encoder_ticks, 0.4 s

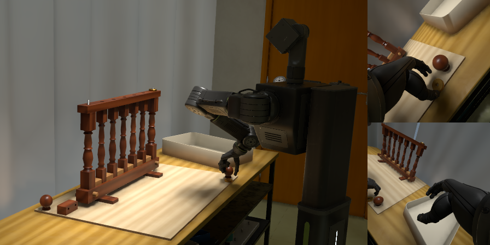R joints 92 84 -91 93 135 -56 -37, 493 -361 274, -1 40 -92, 78 58 25, 50, tips 12 8 105, 20 70 105, 5 70 105, -8 34 55, -18 33 50. L joints 89 -7 -123 105 48 -81 132, 392 -91 52, 0 0 -100, -100 -9 0, 45, tips 13 -11 104, 20 -69 106, 5 -68 105, -8 -34 56, -18 -33 50. Torso joints 745. Base. Camera -884 1548 658, 68 -71 -19, -72 -70 4
3094,3002,1009,3109,3581,1411,1622,50,12,8,105,20,70,105,5,70,105,-8,34,55,-18,33,50,3066,1969,647,3246,2593,1129,3549,45,13,-11,104,20,-69,106,5,-68,105,-8,-34,56,-18,-33,50,745,0,0,2048

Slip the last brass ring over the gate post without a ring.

3094,3002,1010,3108,3581,1411,1623,50,12,8,105,20,70,105,5,70,105,-8,34,55,-17,33,49,3058,1971,638,3238,2584,1135,3550,45,13,-10,104,20,-68,106,5,-68,105,-8,-34,56,-18,-33,50,745,0,0,2048
